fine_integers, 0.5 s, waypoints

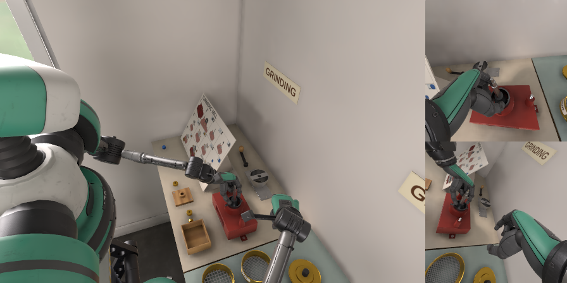R 542 -34 219, 9 14 -99, 49 86 17, 24, tips 15 19 124, 16 74 125, 6 43 74, -10 40 66, -21 39 59. L 484 151 119, 18 -37 -91, -92 -39 -2, 20, tips 15 -22 124, 16 -72 126, 6 -43 74, -10 -40 66, -21 -39 60. Base. Camera 220 -404 906, 24 73 -64, 94 -33 -2
54177,-3389,21898,7915,29765,2519,2412,1518,1949,12423,1555,7384,12500,596,4337,7393,-1002,4026,6574,-2102,3934,5946,48399,15064,11910,23939,-16021,5285,2013,1487,-2240,12424,1556,-7186,12568,621,-4321,7366,-980,-4022,6572,-2109,-3891,5960,0,0,0

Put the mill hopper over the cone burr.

54173,-3381,21904,7915,29765,2519,2437,1531,1915,12428,1549,7402,12502,593,4346,7395,-1007,4034,6540,-2072,3932,5948,47797,17180,17185,23959,-16016,5223,1996,1504,-2168,12424,1551,-7084,12567,618,-4325,7371,-1036,-4001,6550,-2070,-3891,5981,-3,0,0
